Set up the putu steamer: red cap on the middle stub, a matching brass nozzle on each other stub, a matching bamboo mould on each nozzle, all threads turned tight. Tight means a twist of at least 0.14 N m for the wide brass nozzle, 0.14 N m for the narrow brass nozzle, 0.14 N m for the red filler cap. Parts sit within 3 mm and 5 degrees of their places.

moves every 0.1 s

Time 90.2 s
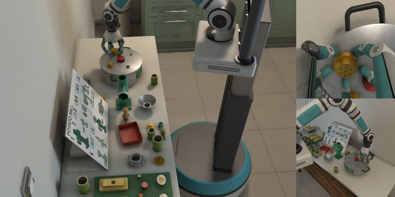C545 R451814662500600500542500409057t500463646i535489647m522530647r479530646l466489647e516676640

R501499500500448500500
R501499500500450500500
R501499500500467501500
hold
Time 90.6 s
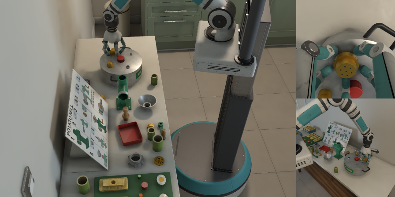C545 R451814662500600500585500447057t500463646i535489647m522530647r479530646l466489647e516676639

R501499501500498500500
hold
hold
R502499500499502500500i498500500m499499500l502500500
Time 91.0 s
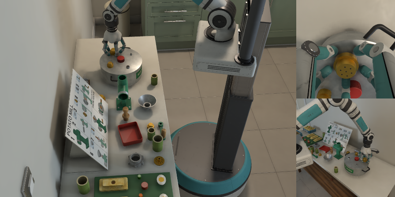C545 R451814662500600500585500447057t500463646i535489647m522530647r479530646l466489647e516676640

R502499500499504500500t500504501i494501500m497496500r502497501l505501500
R501499500500505500500l505501500
R501499500500505500500t500504501i494502500m497496500r502496501l505502500
R501499500500505500500t500506500i494502500m497496500r503495500l505502500
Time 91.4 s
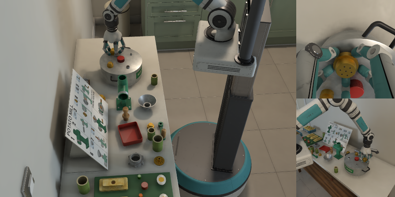C545 R451814662500600500581500441049t500468647i529490647m519526647r481527647l471491647e516676640

R501499500500508500500t500506500i497501500m497496500r503495500l505502500
R501499500500524500500t500506499i499501499m497496499r504495499l501500499
R502500500500542500500t500501499m500499499r504495499
R502500500500550500500t500504498i493503497m497496498r503496498l506501498
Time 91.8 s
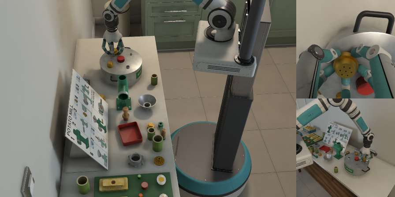C545 R451814662500600500548500412043t500470647i529490647m518524647r483523647l471491647e517676640

R502499500500552500500t500508497i488504496m494492496r505493496l511503496
R501499500500552500500t500510496i487505495m493491496r506492495l513504495
R501499500500552500500
R501499500500552500500
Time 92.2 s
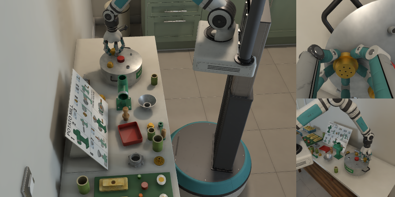C545 R451814663500600500472500404041t500471647i527491647m517523646r483523647l472492647e517676640

R501499500500552500500r506492496l512502496
R501499500500552500500
R501499499500552500500
R501499499500552500500
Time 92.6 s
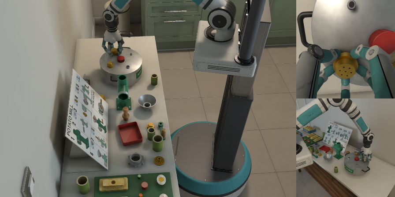C545 R451814663500600500412500452041t500471647i527491647m516523646r483523647l472492647e516676640

R501499500499552500500
R501499500499552500500
R501499499500552500500
R501499499500552500500
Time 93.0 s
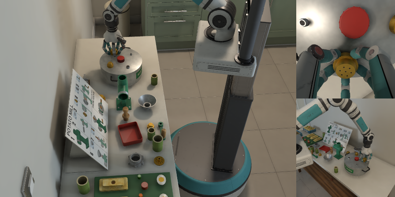C545 R451814663500600500404500528041t500472647i527491647m516524646r483523647l472492647e516676640

R501499499500552500500
R501499499500552500500i488503496m496491496r507491496l513503495
R501499499500552500500
R501499500500552500500
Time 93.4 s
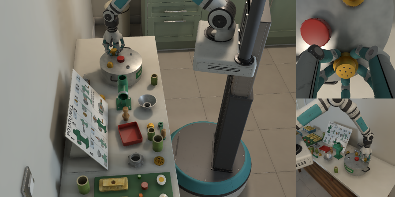C545 R451814663500600500452500588041t500472647i527491647m517524646r483523647l472492647e516676640

R501499500500552500500
R501499500500552501500
R501499500500552501500
R501499500499552500500
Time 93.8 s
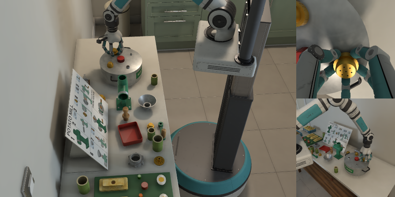C545 R451814662500600500518500598041t500472647i527490647m517524646r484523647l473492647e516676640

R501499500499552500500
R501499500500551500500
R501499500500551500500t500508497i488504495m494491496l512501495
R501499500500552500500
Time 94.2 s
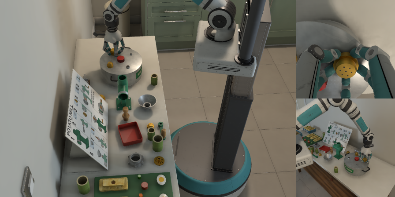C545 R451814662500600500582500557041t500472647i527490648m517523646r484523647l473492647e516676640

R501499500500552500500
R501499500500552500500
R501499500500539500500
R501499500500517500500
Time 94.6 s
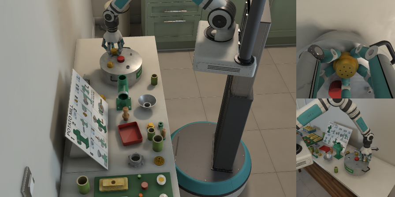C545 R451814662500600500599500487041t500471647i527490648m517523646r484523647l473492647e516676640

hold
R501499500500500500500
hold
Rm494492497r505491496
R501499500500499500500t500504499i494502498m497496499r502496498l506501498
R501499500500497500500t500499500i500500501m500499500r501500500l500500501
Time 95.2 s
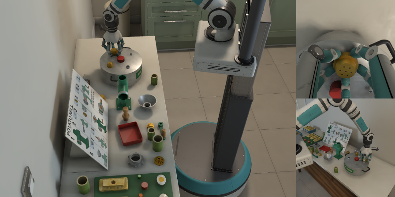C545 R451814662500600500599500488042t500471647i528490648m517524647r483523647l472492647e516676640

R501499500499496500500i501500500m501500500r500501500l499500500
R501499500499495500500m501500500r500501500
R501500500500493500500t500499499i500500499m501501499l499500499
R501499500500489500500i501499499m501501499r499501499l498499499
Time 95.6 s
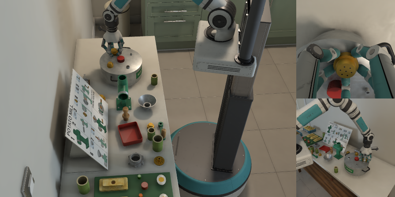C545 R451814662500600500600500497045t500469647i530490648m518525647r483524647l471492647e516676640

R501499500500477500500t500495499i505498499m503504499r497504499l495498499
R501499501500462501500t500494500i508497499m505506500r496506500l494497500
R501499500500452501500i505499499m503505500
R501499500500449500500m501502500
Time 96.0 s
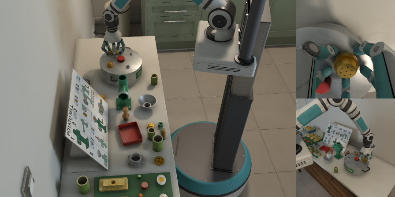C545 R451814662500600500585500553057t500464646i536488646m522530646r479529647l466489647e516676640

R501499500500449500500i500501500r499501500
R501499501500449500500m499499500
R502499501500449500500i499500500
R502500500500449500500
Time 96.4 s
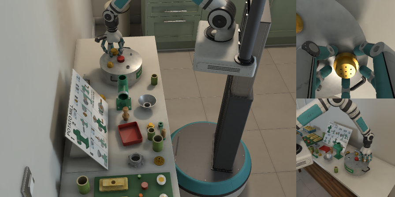C545 R451814662500600500523500597058t500463647i535489647m521530646r479530647l465488647e516676640

R501499500500449501500
R501499500500449501500
R501499501500449500500
R501499501500449500500
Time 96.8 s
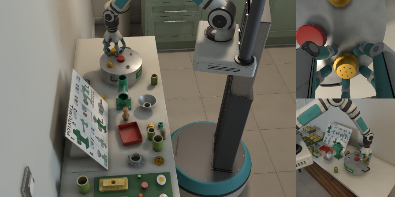C545 R451814662500600500449500586057t500463647i535488646m521530646r479530647l465488647e516676640

R501499500500449500500
R501499500500449500500
R501499500500449500500
R501499500500449500500
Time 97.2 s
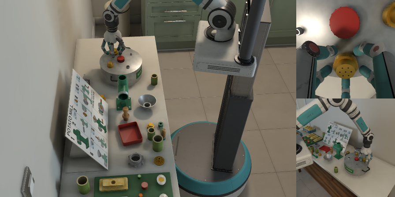C545 R451814662500600500403500526057t500463647i535488646m521530646r479530647l465488647e516676640

R501499500500449500500
R501499500500449500500
R501499500500449500500
R501500500500449500500
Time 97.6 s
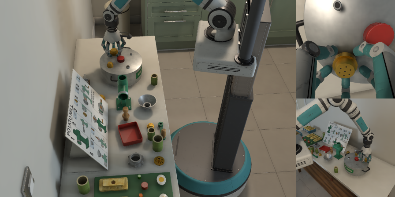C545 R451814662500600500413500451057t500463647i534489646m521530646r479530647l465488647e516676640

R501500500500449501500
R501499501500449501500
R501498501500449500500
R501499500500449500500
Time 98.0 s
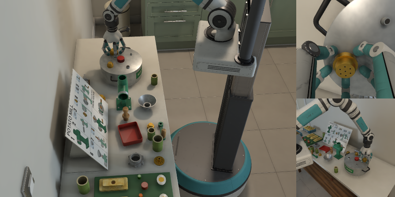C545 R451814662500600500462500407057t500463647i534489646m521530646r479530647l465488647e516676640

R501499500500449500500
R501499500500449500500
R502500500500449501500
R502499500500449501500
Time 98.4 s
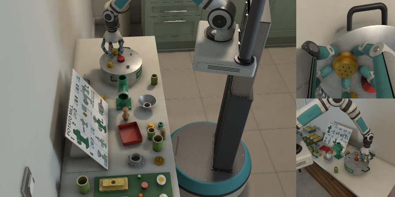C545 R451814662500600499546499411057t500463647i534489646m521529646r479530647l465488647e516676640

R501499501500453500500
R500499501500471500500
R501499500500490500500
hold
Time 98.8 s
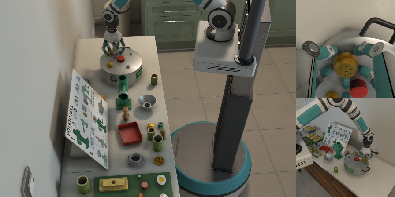C545 R451814662500600500574499433057t500463647i534489646m521529646r479530647l465488647e516676640

hold
R501499500500502501500t500502500i499501500m500499500r501498500l502501500
R501499500500504501500t500505500i496502500m498496500r503496500l505502500
R501499501500504500500r503496500
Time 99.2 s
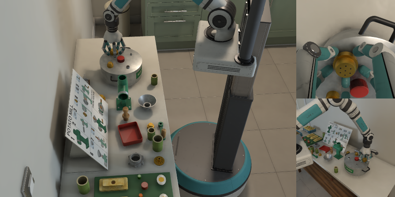C545 R451814662500600500572500430052t500466647i532490646m520527646r480528647l468490647e517676640

R500499501500504500500t500505500i496501500m498496500r503496500l505502500
R501499500500505500500t500505500i496501500m497497500r503496500l505502500
R501499500500508500500t500505500i496501500m497497500r503496500l505502500
R501499500500524500500t500501500i496501500m497497500r503496500l505502500
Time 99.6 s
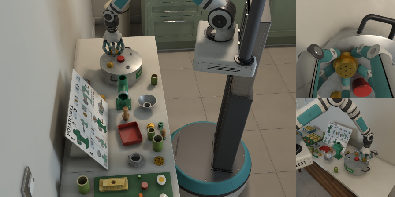C545 R451814662500600500563500422044t500470647i529490647m518524647r483524647l472492647e516676640

R501500500500542500500t500502499i499501499m499499499r501498499l502500499
R501500500500550500500t500505498i494502498m497495498r504494497l507501497
R502500500500552500500t500509497i490504496m494492496r506491495l511503495
R502500500500552500500
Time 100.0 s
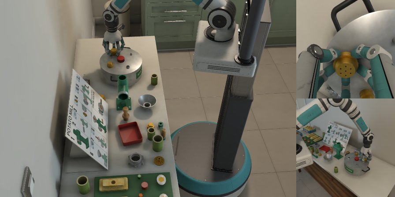C545 R451814662500600500503500400042t500471647i528491646m517523646r484523647l473491647e516676640

R502499500500552500500t500508497
R502499500500552500500i491503496
R501499499499552500500
R501499499499551500500
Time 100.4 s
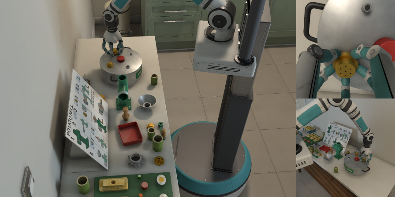C545 R451814663500600500425500434041t500471647i528491646m516523646r483523647l473491647e516676640

R502499499500551500500
R502499499500552500500
R501499499499552500500
R501499499499552500500
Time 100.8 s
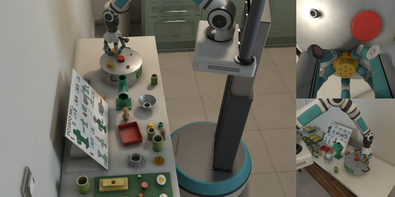C545 R451814663500600500400500496042t500471647i528491646m516523646r483523647l473492647e516676640

R501499499500552500500
R501499499500552500500
R501499499500552500500
R501499499500552500500i491501497
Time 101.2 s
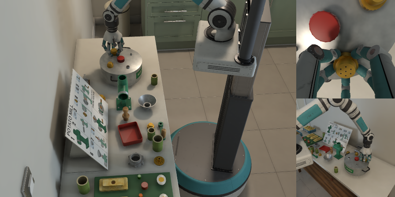C545 R451814663500600500427500568042t500471647i528491646m516524646r483523647l473492647e516676640

R501499499499551501500
R501499499499551501500
R501499499500552500500
R500499499500552500500
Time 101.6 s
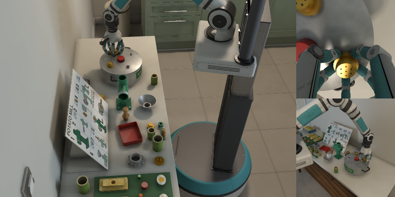C545 R451814662500600500505500600042t500471647i528491646m517523646r484524647l473492647e516676640

R500499499500552500500
R500499499500552500500
R500499499500552500500
R500499500500551501500
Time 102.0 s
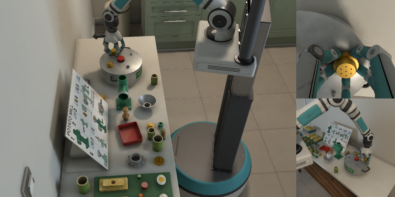C545 R451814662500600500567500574042t500471647i528491646m517523646r484524647l473492647e516676640

R501499500500551501500
R501499500500552500500
R500499500500552500500
R501499500500542500500
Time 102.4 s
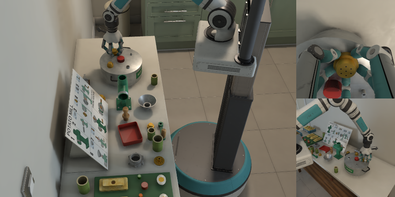C545 R451814662500600500600500498042t500471647i528491647m517523646r484524646l474492647e516676640

R501499500500522500500
hold
hold
R501499500500498501500t500506498i492502497m495494497r504493497l508502497
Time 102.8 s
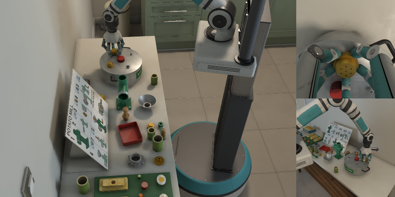C545 R451814662500600500599500487042t500471647i528491647m517523646r484524646l474492647e516676640

R501499500500496501500t500502499i497501499m498498499r502497499l503501499
R501499500500495500500t500499500i500499500m501500500r500501500l499500500
R501499500500494500500i500499500m501500500r500501500
R501499500500491500500t500499500i501499500m501501500r500501500l499500500
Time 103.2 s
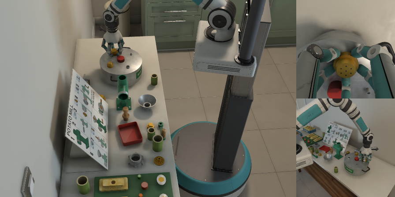C545 R451814662500600500600500495045t500470647i530491647m518524647r483525647l472491647e516676640

R501499500500486500500r499501500
R501499500500471500500t500498500i502499500m502502500r498502500l497499500
R501499500500456500500t500494500i506498500m503505500r496505500l493498500
R501499501500449500500i505498500
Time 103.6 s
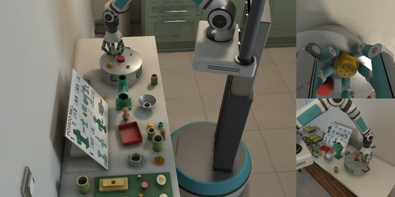C545 R451814662500600500594500535050t500467647i532490647m520527647r481527647l469490647e516676639

R501499501500448500500i503499500
R501499500500448500500m501501500
R501499500500448500500r499500500
R502500500500448500500
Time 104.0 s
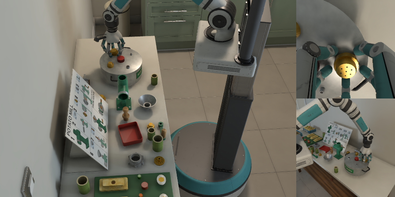C545 R451814662500600500532500595057t500463647i535488647m521529647r479530647l466489647e516676640

R501500500500448500500l499500500
R501499500500448500500
R501499501500448500500
R501499501500448500500
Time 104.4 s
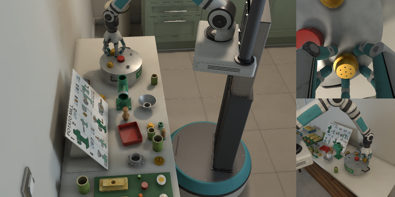C545 R451814662500600500456500590057t500463647i535489647m522529647r478529647l465489647e516676640

R501499500500448500500
R501499500500448500500
R501499500500448500500
R501499500500448500500
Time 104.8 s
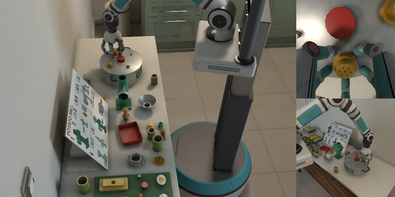C545 R451814662500600500405500532057t500463647i535489647m522529647r478529647l465489647e516676640

R501499500500461500500
R501499500500482500500
hold
hold
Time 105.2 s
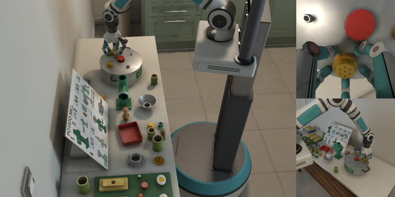C545 R451814662500600500400500507057t500463647i535489647m522529647r478529647l465489647e516676640

R501499501500503500500t500503500i497501500m499498500r502498500l503501500
R501499501500505501500t500506500i494502500m497496500r503496500l505501500
R501499501500505501500t500506500r503496500l505501500
R501499501500504500500t500506500i494502500m497496500r503495500l505501500
